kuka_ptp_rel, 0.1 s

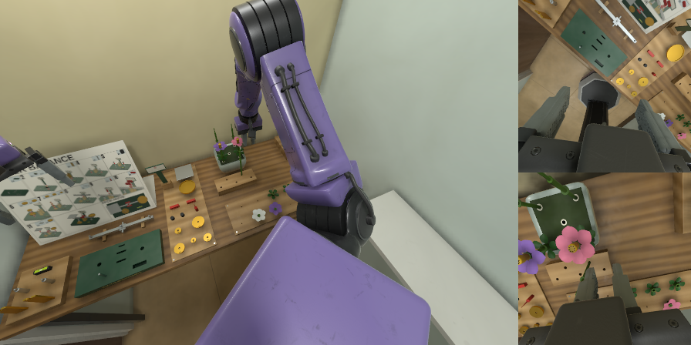R joints 140 13 -32 99 30 -41 -2, 462 -511 196, 9 -6 -99, -57 -82 0, 24. L joints 141 -7 29 62 16 -96 58, 565 38 405, 0 0 -100, 0 -100 0, 94. Torso joints 829. Base. Head -55 52. Camera 93 -62 730, 35 -50 -79, -82 -57 0

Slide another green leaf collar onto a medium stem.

R: PTP_REL {A1 1.13, A2 1.31, A3 0.02, A4 4.02, A5 -1.69, A6 4.33, A7 -4.15}
L: PTP_REL {A1 0.05, A2 0.00, A3 0.01, A4 0.06, A5 0.00, A6 0.02, A7 0.01}
